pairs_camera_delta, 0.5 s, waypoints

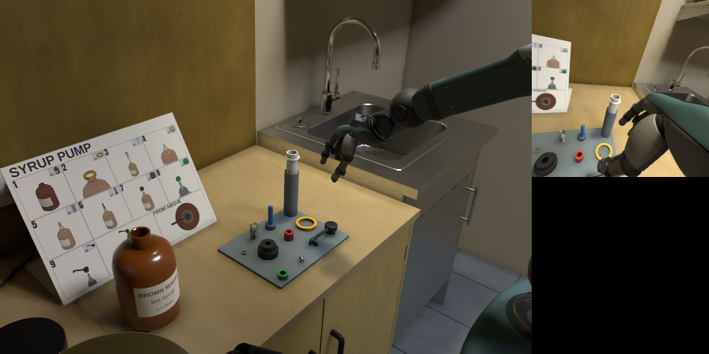R 143 -22 1067, -44 82 37, -21 -50 84, 41, tips 15 8 124, 15 86 125, 6 44 74. Camera 1500, 0 -88 -48

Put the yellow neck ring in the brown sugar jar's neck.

position x=+21 y=+64 z=+111 rotation rx=-2.9 ry=+8.6 rz=+14.0 grip=+1 thumb thumb_x=+0 thumb_y=+0 thumb_z=+0 index index_x=+1 index_y=+0 index_z=+0 middle middle_x=+0 middle_y=+0 middle_z=-1
